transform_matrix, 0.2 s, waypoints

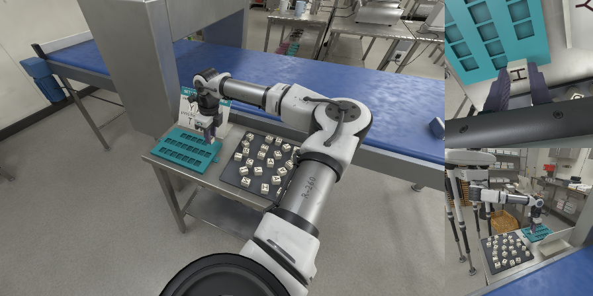R 772 64 78, 0 0 -100, 89 -46 0, 25. Base. Head 2 46. Camera 251 3 559, 70 2 -72, 3 -100 0
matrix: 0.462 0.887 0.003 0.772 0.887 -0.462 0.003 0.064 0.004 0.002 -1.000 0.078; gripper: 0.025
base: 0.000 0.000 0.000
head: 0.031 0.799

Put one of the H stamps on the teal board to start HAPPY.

matrix: 0.415 0.910 0.012 0.796 0.910 -0.415 0.004 0.087 0.008 0.009 -1.000 0.075; gripper: 0.000
